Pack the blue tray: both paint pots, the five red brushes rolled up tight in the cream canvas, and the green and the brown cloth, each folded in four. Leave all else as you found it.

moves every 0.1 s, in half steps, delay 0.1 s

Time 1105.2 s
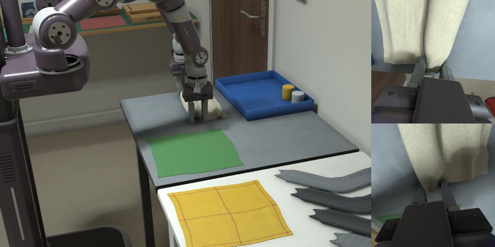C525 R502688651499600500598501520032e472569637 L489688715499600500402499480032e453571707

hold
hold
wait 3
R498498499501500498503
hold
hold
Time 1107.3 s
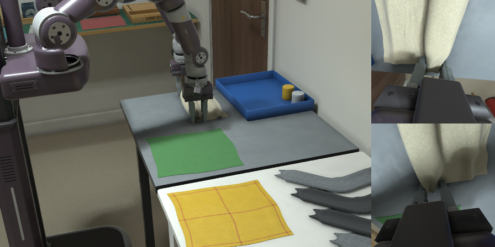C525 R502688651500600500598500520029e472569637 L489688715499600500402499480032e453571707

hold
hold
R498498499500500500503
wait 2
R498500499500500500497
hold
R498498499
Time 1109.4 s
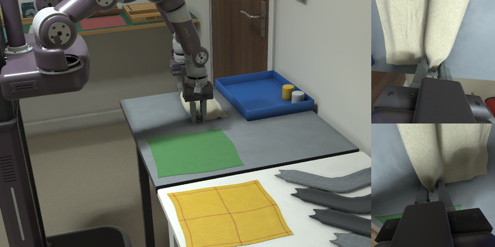C525 R502688651499600500598501520023e472569637 L489688715499600500402499480025e453571707

hold
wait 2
R498498499501500498503
hold
hold
R497498501500500500497
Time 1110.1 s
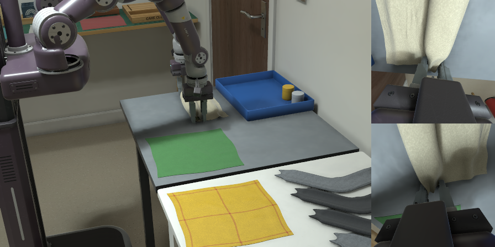C525 R502688651500600500598500520026e472569636 L489688715499600500402499480025e453571707

hold
hold
hold
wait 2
R498500499500500500503
hold
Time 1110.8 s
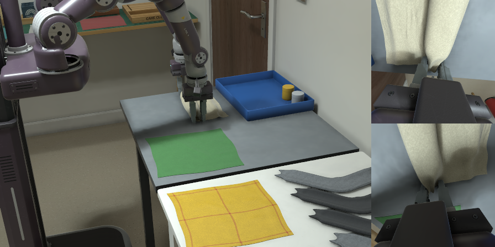C525 R502688651500600500598500520026e472569637 L489688715499600500402499480025e453571707

hold
R498498499500500500497
hold
hold
hold
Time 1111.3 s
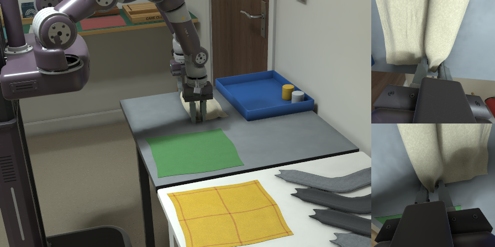C525 R502688651500600500598500520023e472569637 L489688715499600500402499480025e453571707

hold
hold
R498498499500500500503
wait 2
R500498500500500500497
hold
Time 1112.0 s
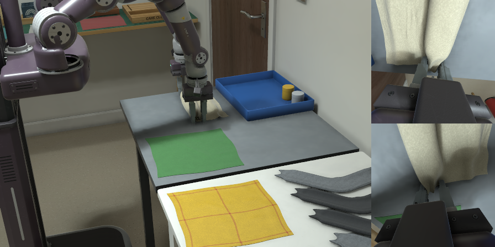C525 R502688651499600500598500520026e472569637 L489688715499600500402499480025e453571707

R498498499
hold
hold
hold
R498498499498500499503
hold
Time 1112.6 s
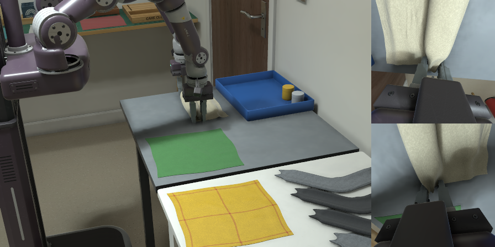C525 R502688651499600500598501520024e472569637 L489688715499600500402499480025e453571707

R498498499500500500497
hold
hold
R497498501500500500496
R497498501500500500509
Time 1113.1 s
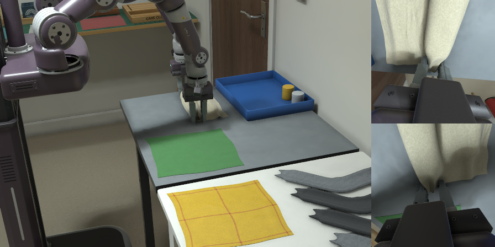C525 R502688651500600500598501520026e472569637 L489688715499600500402499480025e453571707

hold
hold
hold
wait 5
R498498499501500498493 L497498501501500498493
hold
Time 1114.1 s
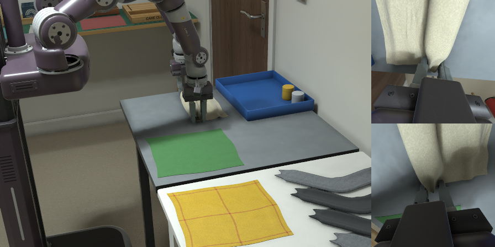C525 R502688651500600500598500520018e472569637 L489688715500600500402500480018e453571707

L498498499500500500500
L498500499500500500497
hold
hold
hold
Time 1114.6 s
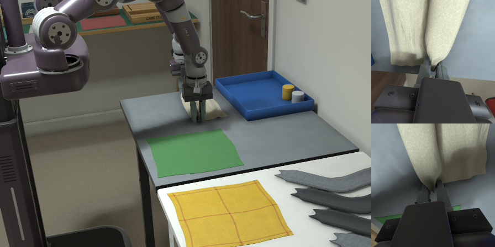C525 R502688651500600500598500520018e472569637 L489688715500600500402500480016e453571707

hold
hold
L498498499500500500503
hold
L500498500500500500497
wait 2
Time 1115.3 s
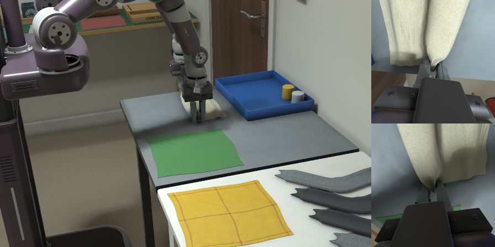C525 R502688651500600500598500520018e472569637 L489688715500600500402500480016e453571707

hold
hold
hold
hold
hold
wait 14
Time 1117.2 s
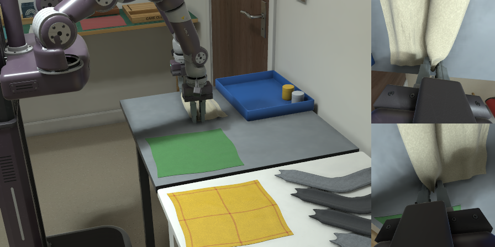C525 R502688651500600500598500520018e472569637 L489688715500600500402500480016e453571707

hold
hold
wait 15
R498498499500500500493 L498498499500500500495
hold
hold
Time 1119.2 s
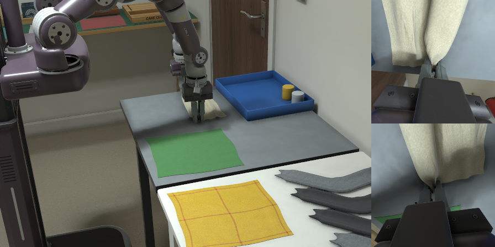C525 R502688651500600500598500520011e472569637 L489688715500600500402500480012e453571707

hold
R498500499500500500496 L498500499500500500495
hold
hold
hold
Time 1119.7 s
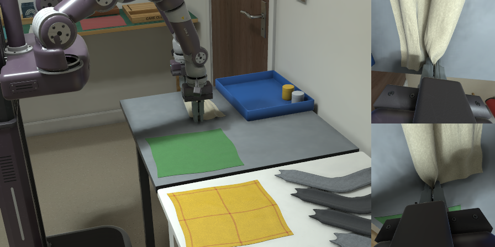C525 R502688651500600500598500520007e472569637 L489688715500600500402500480007e453571707

hold
hold
hold
hold
hold
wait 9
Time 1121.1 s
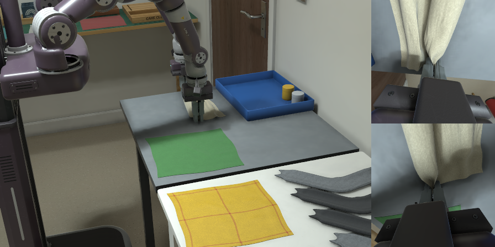C525 R502688651500600500598500520007e472569637 L489688715500600500402500480007e453571707

hold
hold
hold
hold
hold
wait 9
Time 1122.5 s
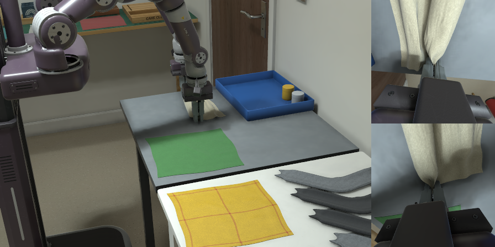C525 R502688651500600500598500520007e472569637 L489688715500600500402500480007e453571707

hold
hold
hold
hold
hold
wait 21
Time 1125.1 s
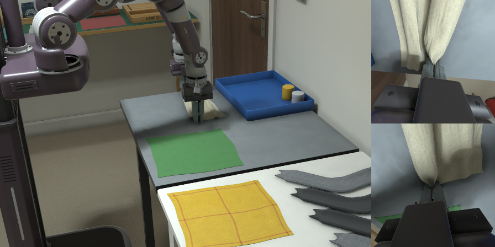C525 R502688651500600500598500520007e472569637 L489688715500600500402500480007e453571707

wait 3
L497498501
R498498499
hold
R498498499 L498498499
L498496499
hold
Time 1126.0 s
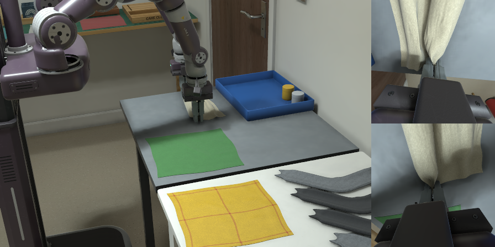C525 R502688651500600500598500520007e472569637 L489688715500600500402500480007e453571707

hold
hold
R500498500
hold
hold
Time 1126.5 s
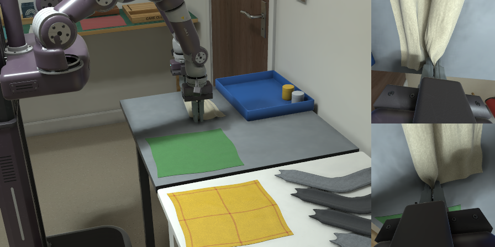C525 R502688651500600500598500520007e472569637 L489688715500600500402500480007e453571707

hold
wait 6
R499496497 L497498501
R499494497 L497496501
R498490496 L497492501
R497488498 L497488501
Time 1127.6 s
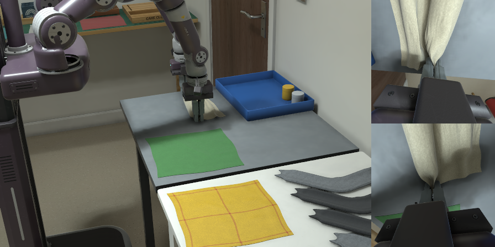C525 R502687651500600500598500520007e471568636 L489687715500600500402500480006e453570707

R499486497 L497486501
R499484497 L497484501501500498500
R499484497498502499500 L499482502
R498484499499502497500 L499482502501500498500
R498484499 L499484502499500497500
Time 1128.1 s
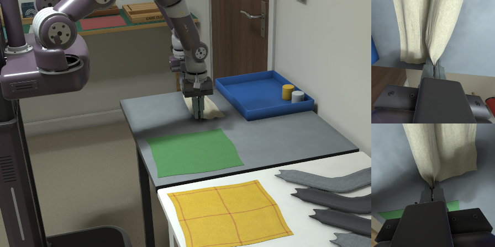C525 R502684651501600500598499519007e471565636 L489683715501600500402501480006e451567707

R498482499 L500484500
R501482498499500497500 L498484499501500498500
R501484498 L500482500502500497500
R498486499501500498500 L500484500
R498486499501500498500 L499486502
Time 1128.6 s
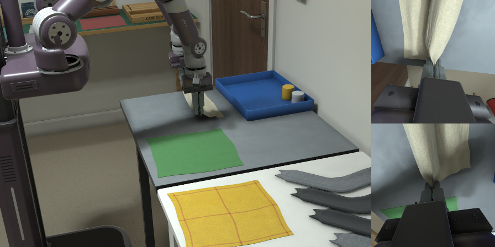C525 R503680651502600500598498519007e469561636 L489680716503600501402503480006e450563707

R498490499 L497490501
R498492499 L498492499
hold
hold
hold
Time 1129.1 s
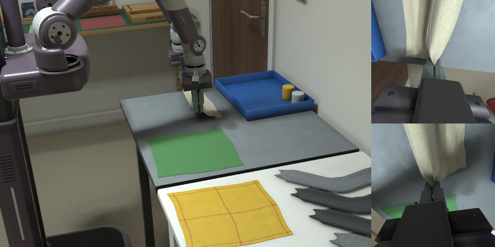C525 R503678651503600500598497519007e469560635 L489678716503600501402503480006e450562707

hold
hold
hold
hold
R501496498 L499494502501500498500
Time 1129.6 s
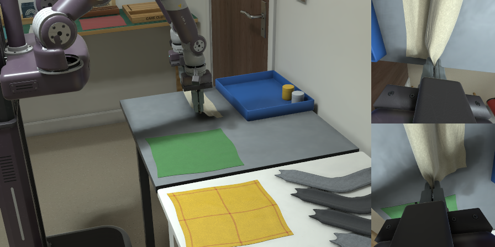C525 R503678651503600500598497519007e469560635 L489678716503600501402503480006e450562707

R501492498501498498500 L500492500
R501486498 L500486500499500497500
R501482498501498496500 L500482500499498497500
R503478499 L500478500501498496500
R503476499501498496500 L501476498
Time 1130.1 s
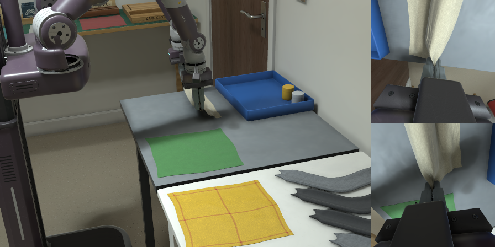C525 R504675651505600501598495520007e468557635 L490675716506600501402506479006e448559707

R506476499 L503474499502498497500
R506478499501498496500 L506474499
R508476498 L504476498501498498500
R508476498501496498500 L504476498499498497500
R508476498501496498500 L506476499501498496500
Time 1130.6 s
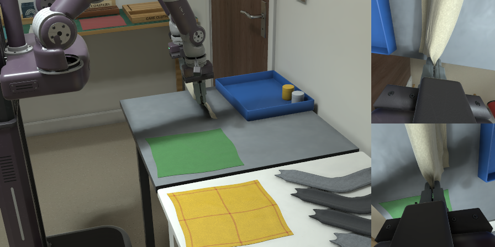C525 R506669651508600502597492522007e466553633 L491669715508600502403508478006e447555706

R508476498501498496500 L506476499
R510478499 L505478496502498497500
R508482498499498497500 L504482498
R507486497501498498500 L503488499
R503492499 L503490499
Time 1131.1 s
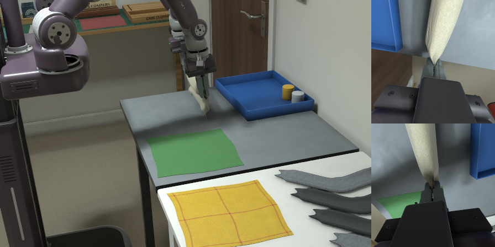C525 R508665651510599502596489524007e465550632 L493665715510599503403511477006e445552705

R500496500
hold
hold
hold
hold
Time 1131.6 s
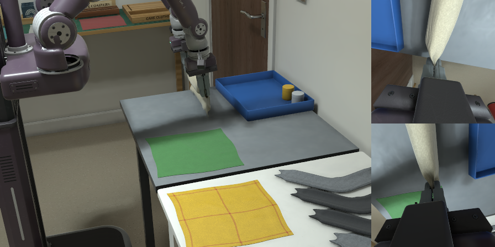C525 R509664651510599503597489524007e465550632 L493664715510599503403511477006e445551705

hold
hold
B506500500
B518500500
B529500500
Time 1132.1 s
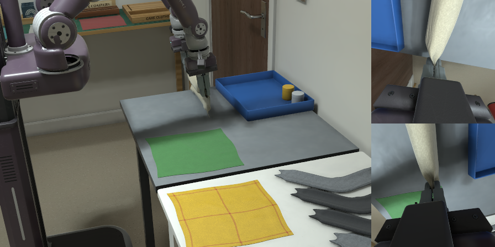C525 R510664651511599503596489524007e468550633 L495663715511599503403511477006e448552706

L506504502500500500500 B533500500
B526500500
R497496498
hold
hold
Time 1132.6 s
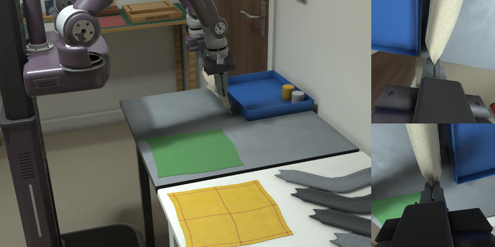C525 R522665654510599503597490524007e477549635 L506665719510599503403511477006e457551708

hold
hold
L509504504
hold
hold
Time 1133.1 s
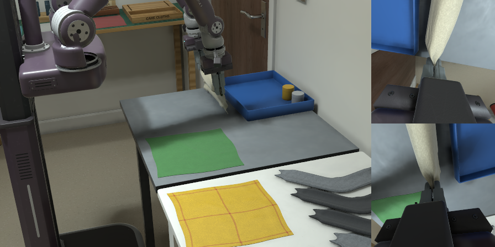C525 R521665654510599503597490524007e478550635 L506664719510599503403511477006e457551708

hold
hold
hold
hold
hold
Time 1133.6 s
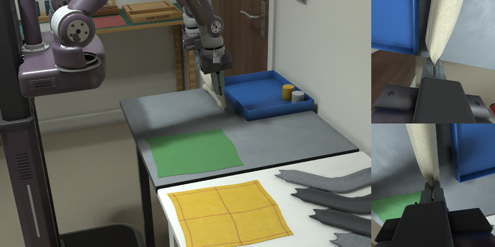C525 R521664654510599503597489524007e478550635 L505664718511599503403511477006e457551708

hold
hold
hold
hold
hold
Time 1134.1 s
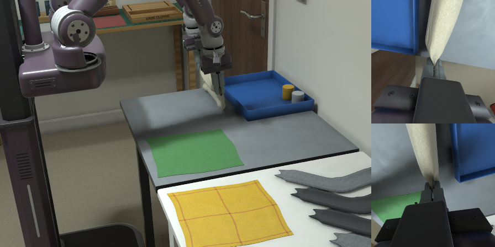C525 R521664654510599503596489524007e478550635 L505664718511599503403511477006e457551708

hold
hold
hold
hold
hold
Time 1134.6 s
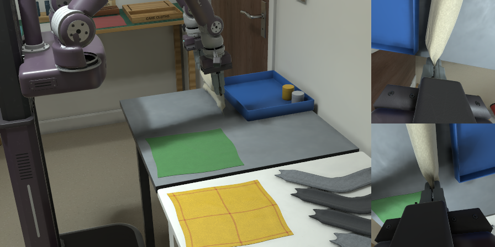C525 R521664654510599503596489524007e478550635 L505664718511599503403511477006e457551708

hold
R501498498 L500498500
R504498498 L501498498
R511500498500498500500 L505500496500498500500
R516500498 L510500495500496500500
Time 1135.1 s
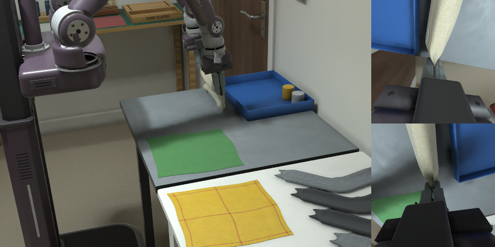C525 R522664654510599503596490525007e478551635 L506664718511599503403511476006e458552708

R519500496500498500500 L513500494500496500500
R524500496500496500500 L515502495500496500500
R524502496 L516502494500496500500
R523502498501496498500 L516502494500496500500
R522502500 L515502495
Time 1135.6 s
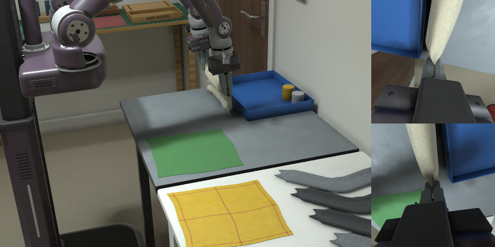C525 R528665653510599503596490527007e481554634 L510665717510599503404510473006e460555707

R522502500500496500500 L517500499500496500500
R523502501 L517502499
R523502501 L519502500
R524502504 L519504503
R521502504 L521502504
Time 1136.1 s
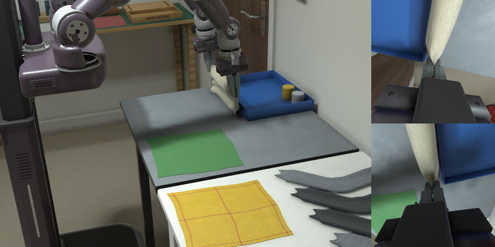C525 R535667654509600503595490529007e484559634 L516666717509600503405510471006e462559707

R522504507 L523504505500500500500
R522504507 L520504506
R522504507500500500500 L522504507
R522502507499500502500 L522504507499500502500
R520504506 L521504504
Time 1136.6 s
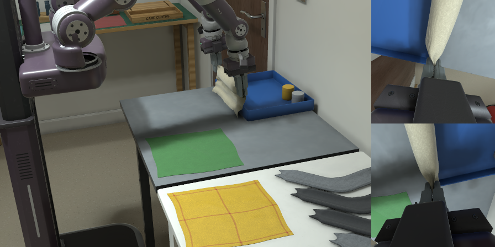C525 R541668655509600503595491529007e487564635 L522668719508600503405509471006e465564708

R523504505 L521504504
R521506504500500500500 L521504504
R520506506 L522504507500500500500
R517506506499500502500 L518506505499500502500
R516504505 L514506504
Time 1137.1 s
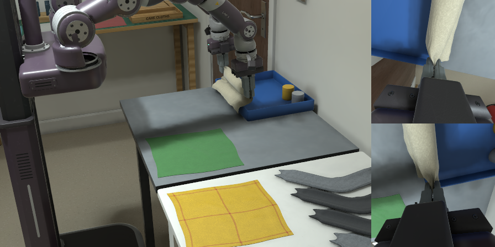C525 R547670657507600502595492529007e489572635 L528670720507600502405507471006e468571709

R512502503 L509504504
R506500502 L506500502
hold
L498498499
hold
